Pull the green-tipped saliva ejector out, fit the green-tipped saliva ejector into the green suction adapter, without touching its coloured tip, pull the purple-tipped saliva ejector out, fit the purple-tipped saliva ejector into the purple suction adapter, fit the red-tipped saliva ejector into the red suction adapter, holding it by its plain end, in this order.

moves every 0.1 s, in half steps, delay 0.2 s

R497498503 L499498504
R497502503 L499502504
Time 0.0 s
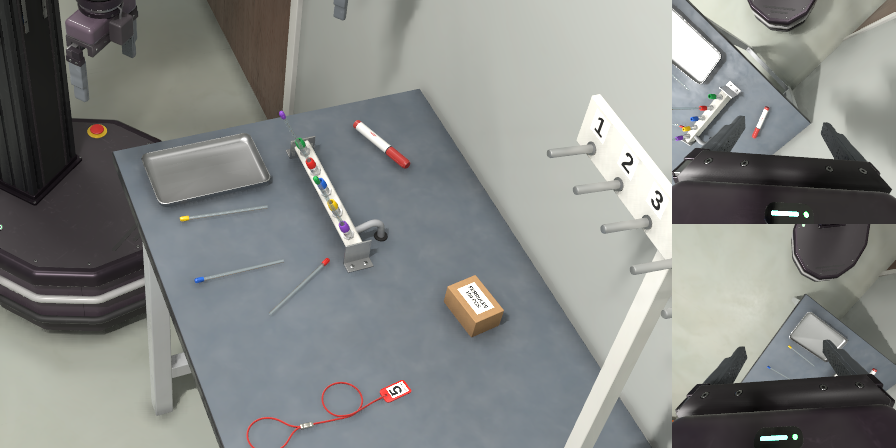C548 R438783576500600500547500588110e370682577 L536790645500600500547500588110e472763701

R499510504e508510499 L497510503e506508500
R500520503e507522501 L497522503e504522498
R499532502e506534500 L500534503e504532498
R499542502e507540498 L500542503e506536500
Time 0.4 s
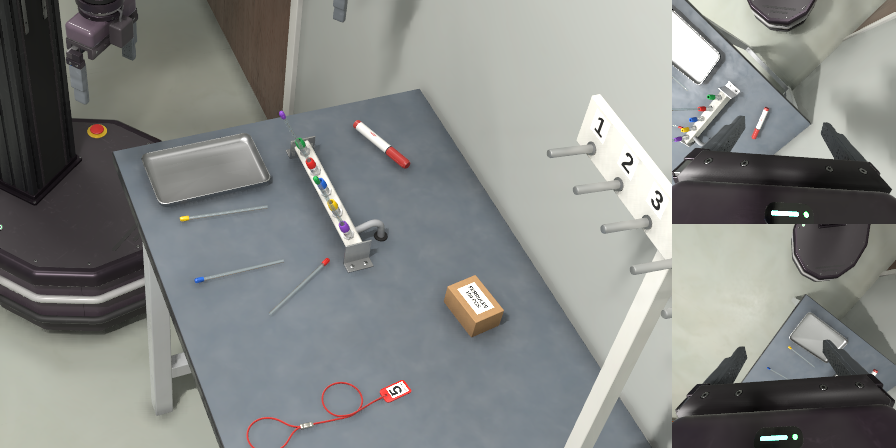C548 R438785576500600500547500588110e371683576 L535792645500600500547500588110e472764701

R497550503e510542498 L500550503e503540503
R499546504e510542498 L497548503e503540503
R499540504e507540498 L497542503e503538500
R497538503e506538500 L497538503e504536498
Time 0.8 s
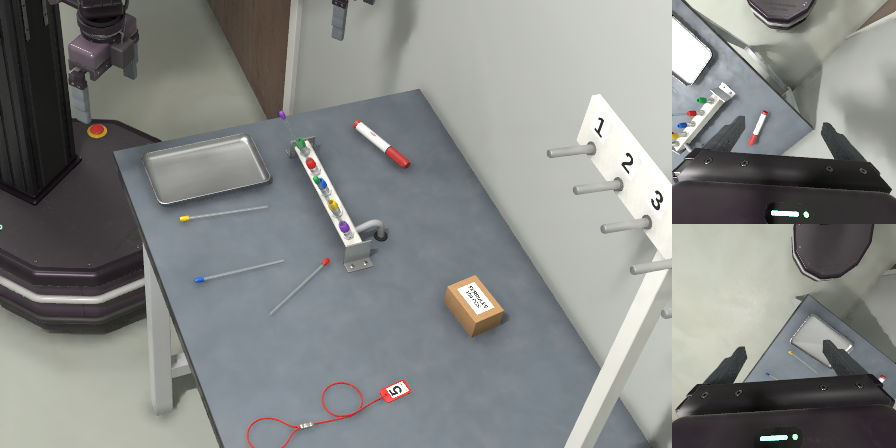C548 R438795576500600500547500588110e371691576 L536803645500600500547500588110e472773701

R497538503e506538500 L497538503e504536498
R499536502e506538500 L499536504e504536498
R499536502e506538500 L500536503e506536500
R500538503e506538500 L499538502e506536500
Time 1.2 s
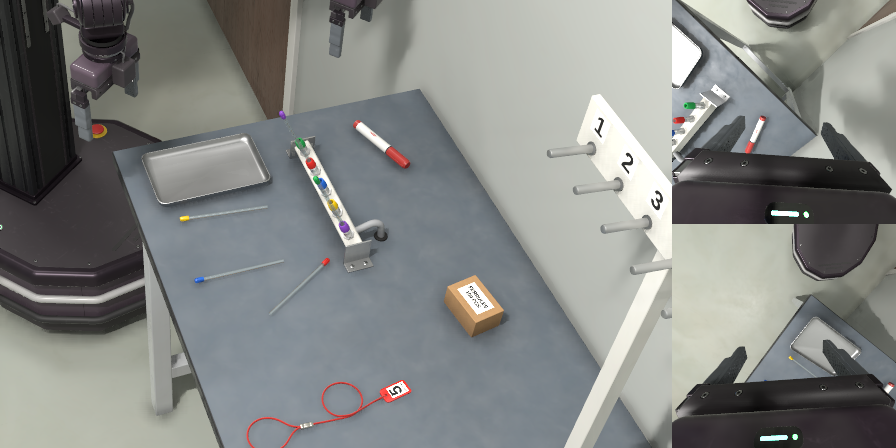C548 R438804576500600500547500588110e371701576 L535812645500600500547500588110e472782702

R499538504e506540500 L497540503e504536498
R497536503e506540500 L499538504e504536498
R497538503e506538500 L500538503e506536500
R499540502e507538501 L500538503e506536500
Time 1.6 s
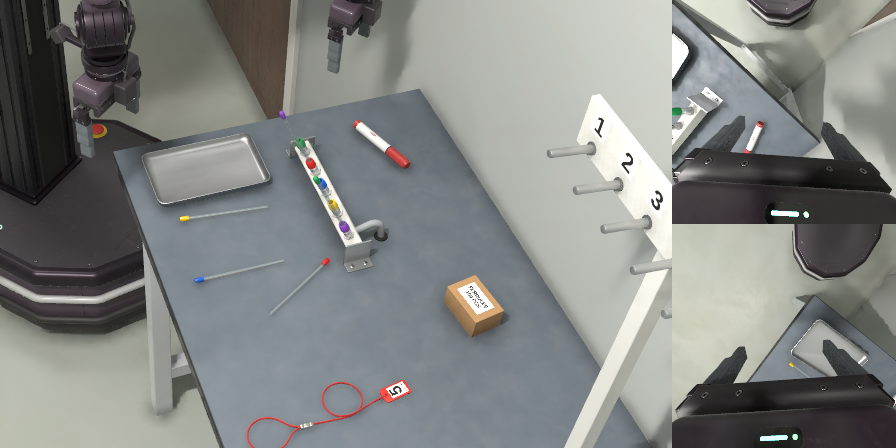C548 R438813576500600500547500588110e371710576 L536821645500600500547500588110e472791701

R499538502e506540500 L497540503e503538500
R499536502e506540500 L497538503e503536500
R499534504e506536500 L499534502e504534498
R499528504e503534503 L499526502e505532497
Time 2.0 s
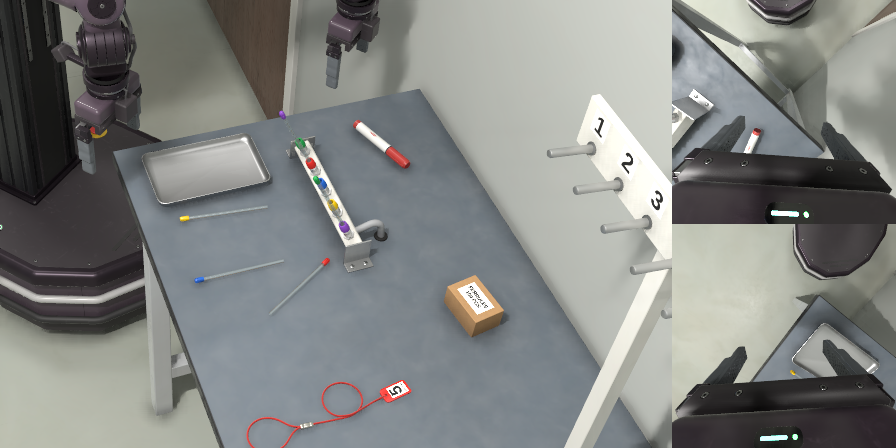C548 R438822576500600500547500588110e371719576 L536830645500600500547500588110e472800701

R499516502e502526501 L499516504e505524497
R499504502 L499506504
L499500502
hold
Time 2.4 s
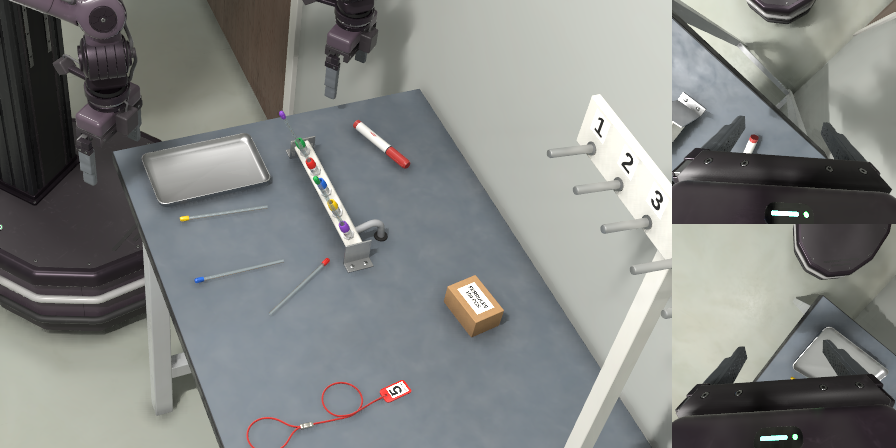C548 R438827576500600500547500588110e370727576 L536835645500600500547500588110e472808701

hold
hold
R493480499498494490460
R487462497495488481460
R485464496494488482460
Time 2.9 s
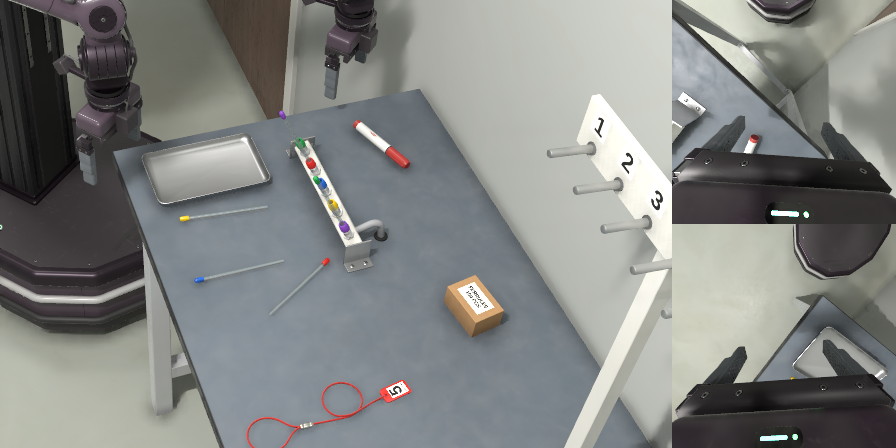C548 R438827576500600500547500588110e370727576 L536835645500600500547500588110e472808701

R490476497495492488500e450552497
R493480496496494489460e462552499
R494480498496492489460e466536506
R494478498496492489460e470516511
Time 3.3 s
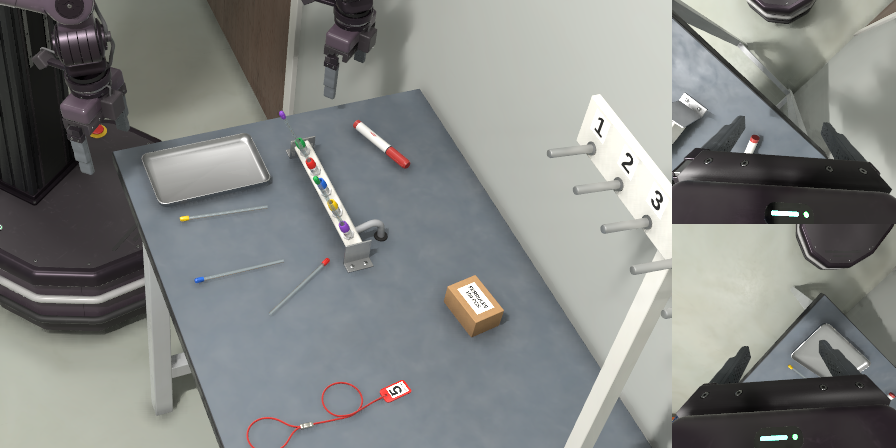C548 R436820575513599497540497592092e355737577 L535835645500600500547500588110e472808701

R491478498496492489463e469500515
R491476498496492489500
R491472495494490485500
R489456485489482475500
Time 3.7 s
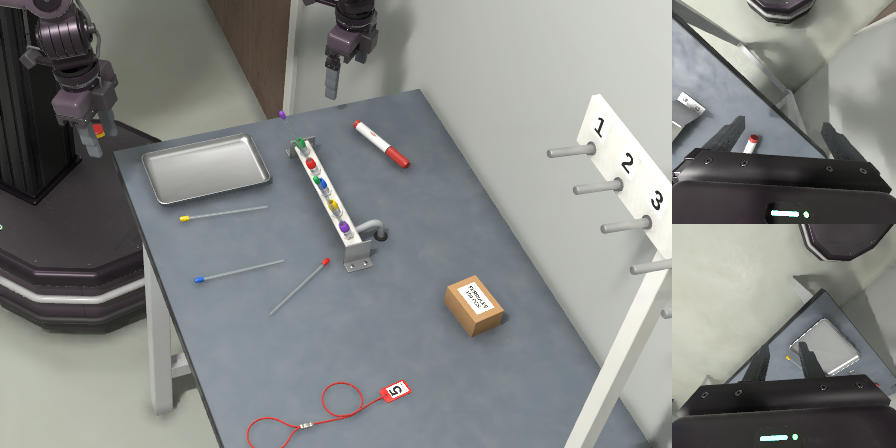C548 R436816573522598496534496594034e347742579 L536835645500600500547500588110e472808701

R485440474486476464500
R486434467482470459500
R491438464479468459500
R499448460475466461500
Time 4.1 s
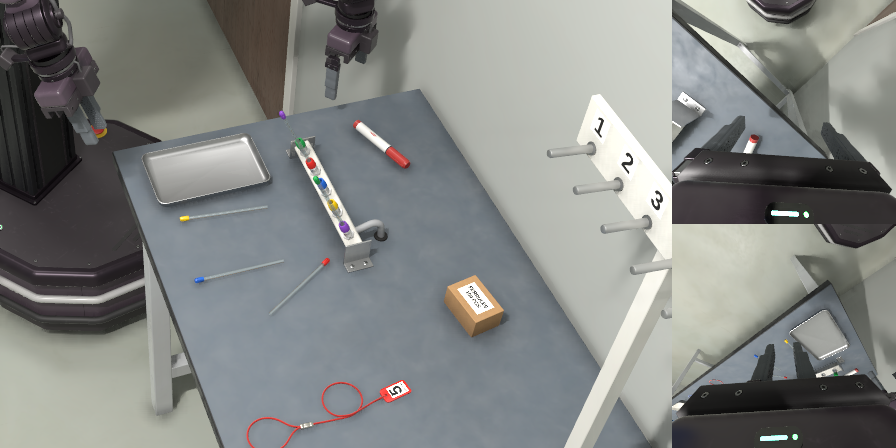C548 R433807570540591493521499598026e334729594 L536835645500600500547500588110e472808701

R507460461470466464500
R520474467466466469500
R532484475462464473500
R547494482459464481500
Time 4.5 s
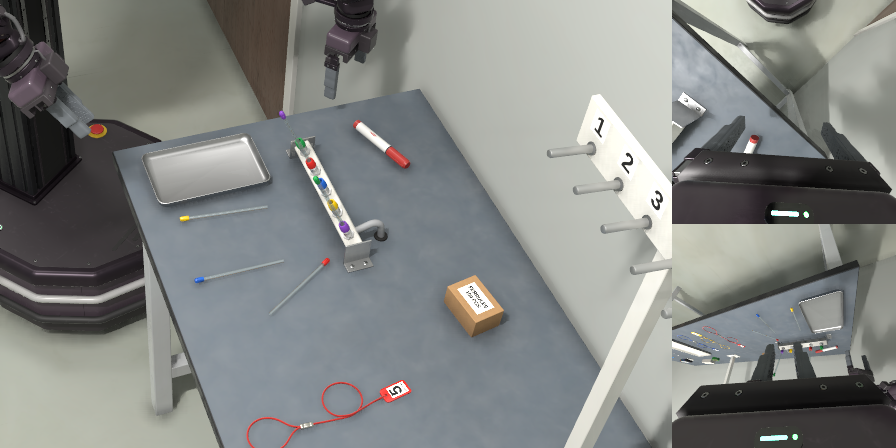C548 R433796561567574491497515599026e323729608 L535835645500600500547500588110e472808701

R557502488456466487500
R571506497454468490500
R580508502453470494500
R586508507450472500500
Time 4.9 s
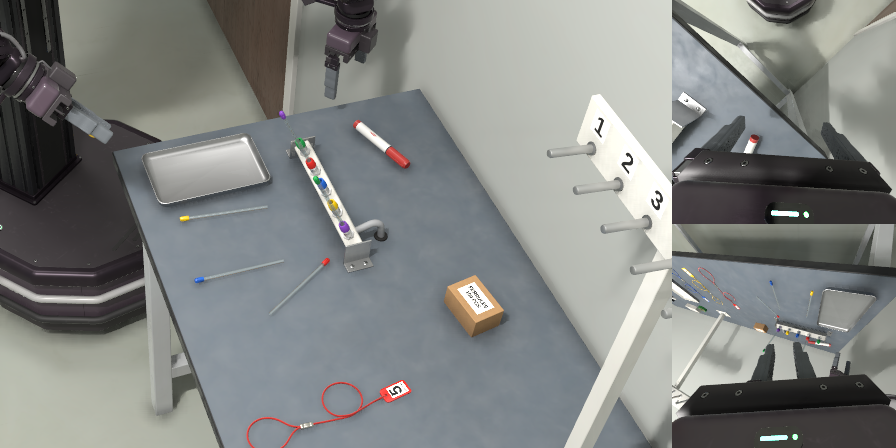C548 R443794556580560491475546585026e324733603 L536835645500600500547500588110e472808701

R590508511448474503500
R595506512448474506500
R596504510448476509500
R596504510448480512500
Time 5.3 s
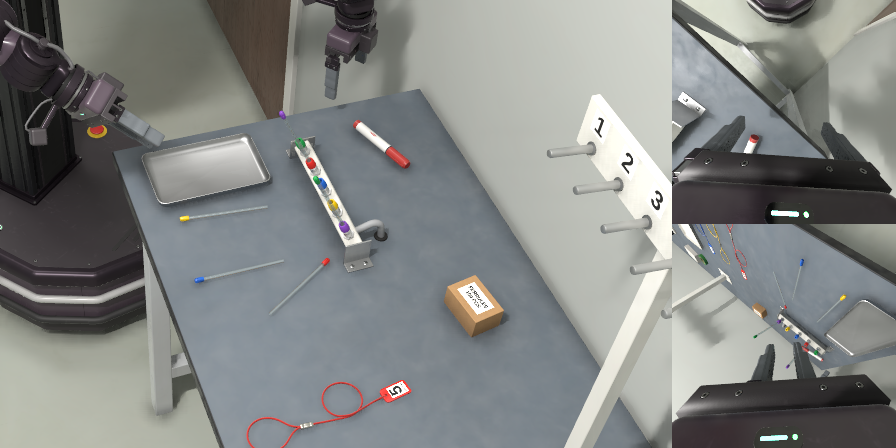C548 R462797556583555488459573555026e334740589 L536835645500600500547500588110e472808701

R596504510449482514500
R596504507448482519500
R595504505448484522500e632592470
R597510503450488526500
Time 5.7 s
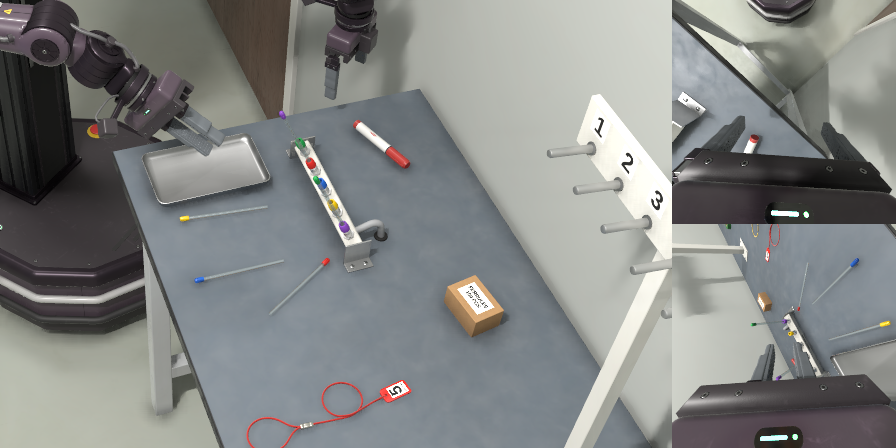C548 R484798557580556480446583515026e353759575 L536835645500600500547500588110e472808701

R597516500451490530500
R590528495458494535500
R583538489463498537500
R566538487473500535500
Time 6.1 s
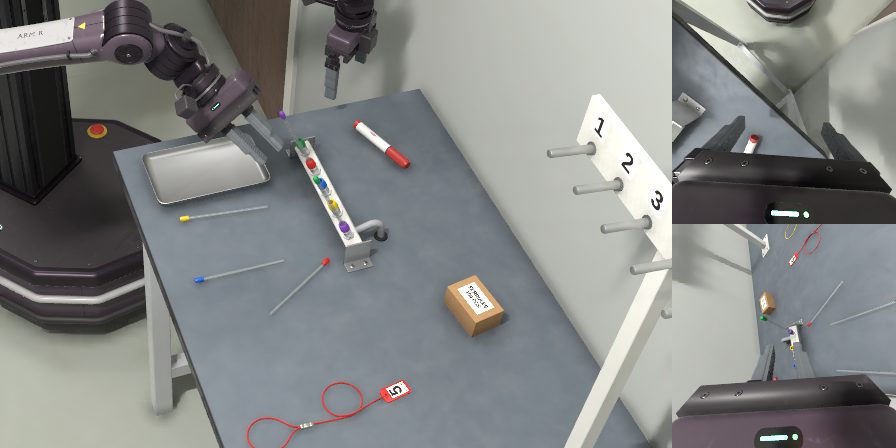C548 R506801557572561467431569479026e383775571 L536835645500600500547500588110e472808701

R543530489484504526500
R519516493491504514500
hold
hold
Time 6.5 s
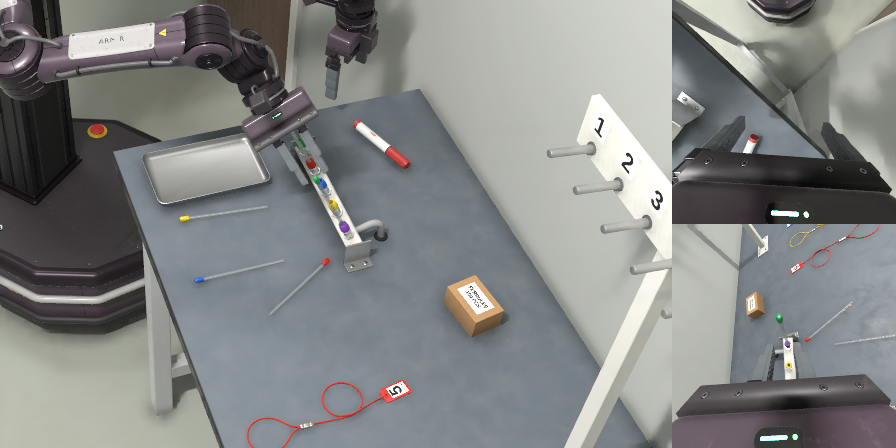C548 R521810554556569454417544466026e408776576 L536835645500600500547500588110e472808701

hold
hold
hold
R500496506
